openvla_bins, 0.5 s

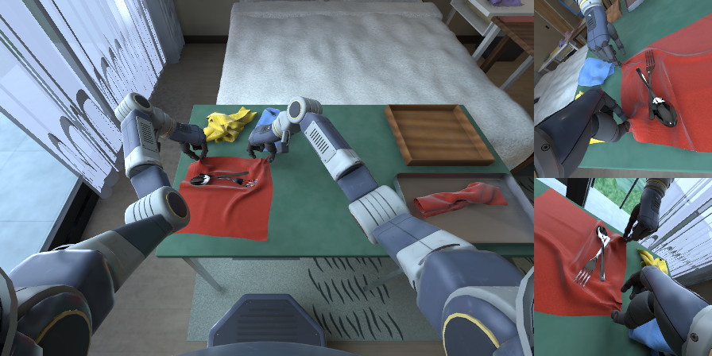R -18 -68 784, 0 56 83, -96 -24 17, 25, tips 15 19 125, 15 74 126, 6 44 74, -9 40 66, -21 39 59. L -224 -69 786, -1 56 83, -95 24 -18, 0, tips 15 -41 123, 16 -55 124, 6 -45 63, -10 -43 56, -22 -42 51. Base. Head 0 57. Camera 1452, 0 -56 -83

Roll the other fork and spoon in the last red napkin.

127 129 131 128 128 128 65 128 128 128 128 128 128 128 128 128 128 128 128 128 128 128 128 128 128 128 128 128 0 128 128 128 128 128 128 128 128 128 128 128 128 128 128 128 128 128 128 128 128
